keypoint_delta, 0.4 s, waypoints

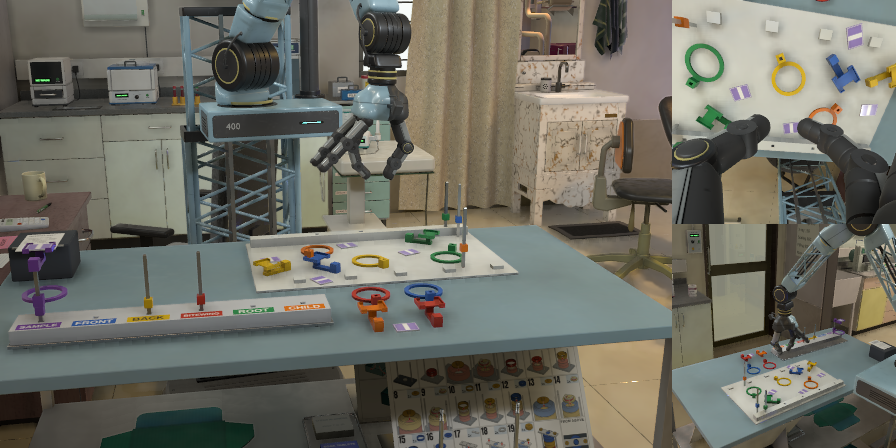R 83 318 1567, -5 100 -2, -97 -6 -25, 27, tips 0 -26 176, 30 124 158, 0 24 178, -30 125 157. Base. Camera 524, 0 27 96, 100 1 0

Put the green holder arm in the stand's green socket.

R602502608504501506496500499t500500500i500501500m500500499r500499500 B500500500
